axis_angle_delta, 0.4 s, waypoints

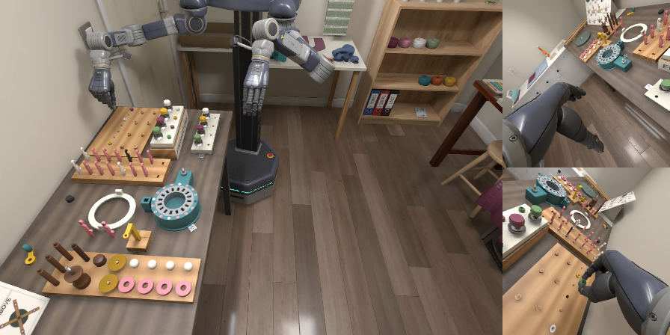R 600 -374 1008, 0 0 -100, 96 27 0, 3, tips 14 34 125, 16 59 126, 6 45 63, -10 42 56, -22 41 51. L 559 203 1098, 0 0 -100, -100 0 0, 96, tips 15 12 123, 21 -106 124, 4 -106 125, -13 -107 122, -28 -104 102. Base. Camera 1361 421 1629, -67 -18 -72, -27 96 1

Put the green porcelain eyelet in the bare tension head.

right position: -0.4 9.6 1.2; rotation: 0.02 0.04 1.00 8.0; gripper: 0.0; thumb: 0.3 1.3 -0.4; index: 0.2 -1.3 -0.4; middle: 0.0 0.1 -0.1; ring: 0.0 0.2 -0.1; little: 0.0 0.0 0.0
left position: 0.0 0.0 0.0; rotation: -1.00 0.05 0.00 0.1
base: 0.0 0.0 0.0
